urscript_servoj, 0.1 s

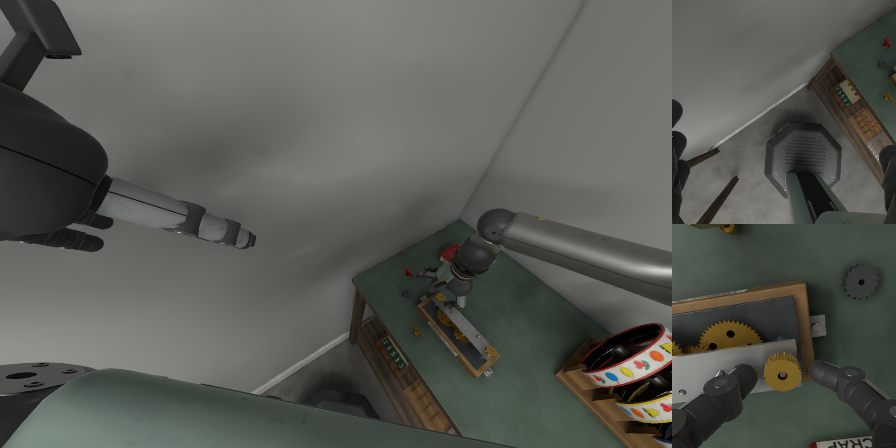R joints 78 50 -99 104 -74 -12 109, 475 -261 95, 0 0 -100, 82 57 0, 34, tips 0 -27 145, 23 88 139, 0 24 146, -23 92 138. L joints 23 132 65 144 -66 67 -82, 243 195 593, 42 0 -91, 0 -100 0, 126, tips 0 76 145, 23 -74 147, 0 -74 147, -23 -74 147. Torso joints 846. Base. Camera 131 12 752, 66 10 -74, 15 -99 0
servoj([1.3619, 0.8658, -1.7233, 1.8158, -1.2930, -0.2051, 1.8969]) # right
rq_move(186) # right
set_thumb([0.000, -0.027, 0.145]) # right
set_index([0.023, 0.088, 0.139]) # right
set_middle([0.000, 0.024, 0.146]) # right
set_ring([-0.023, 0.092, 0.138]) # right
servoj([0.3954, 2.3103, 1.1281, 2.5098, -1.1544, 1.1735, -1.4321]) # left
rq_move(0) # left
set_thumb([0.000, 0.076, 0.145]) # left
set_index([0.023, -0.074, 0.147]) # left
set_middle([0.000, -0.074, 0.147]) # left
set_ring([-0.023, -0.074, 0.147]) # left
set_torso([0.846])
set_base([0.000, 0.000, 0.0000])

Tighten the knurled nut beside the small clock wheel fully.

servoj([1.3647, 0.8688, -1.7239, 1.8211, -1.2952, -0.2032, 1.8908]) # right
rq_move(180) # right
set_thumb([0.000, -0.029, 0.145]) # right
set_index([0.023, 0.098, 0.132]) # right
set_middle([0.000, 0.026, 0.146]) # right
set_ring([-0.023, 0.100, 0.132]) # right
set_base([0.000, 0.000, -0.0004])
